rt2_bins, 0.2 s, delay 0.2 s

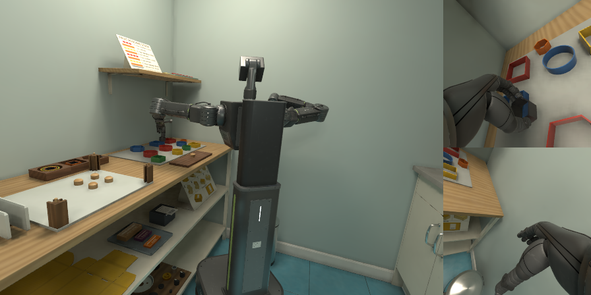R 406 -288 225, 0 0 -100, 100 0 0, 81, tips 13 -10 103, 18 89 104, 3 90 105, -11 90 102, -24 88 86. L 669 371 85, 1 0 -100, -98 22 -1, 35, tips 13 -15 104, 20 -62 106, 6 -63 105, -8 -33 49, -18 -33 44. Base. Camera -1062 544 406, 92 -34 -22, -33 -94 6

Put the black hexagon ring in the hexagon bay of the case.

0 128 128 128 128 128 128 0 128 128 128 128 128 128 128 128 128 128 128 128 128 128 128 100 160 129 127 128 150 191 128 128 128 128 128 128 128 128 128 128 128 128 128 128 128 128 128 128
